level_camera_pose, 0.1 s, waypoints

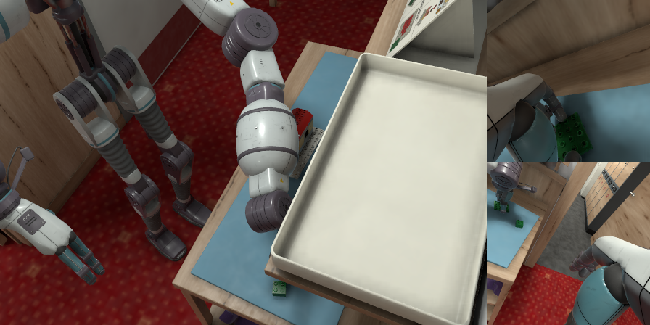R -464 847 413, 1 100 0, 79 -1 -61, 119, tips 21 -14 152, 30 130 154, 6 130 155. L 71 1080 476, 0 100 0, -100 0 -5, 33, tips 24 -21 138, 23 -95 140, 9 -54 91. Base. Camera 1096, -10 80 59, 99 12 0
R384712353501600500579499439119t500500500i500500500m500500500 L518770369500600500400500495033t500500500i500500500m500500500 B500500500

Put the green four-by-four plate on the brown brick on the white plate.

R384712353500600500578500438119 L518771369500600500400500495019t500497500i500503501m500500498
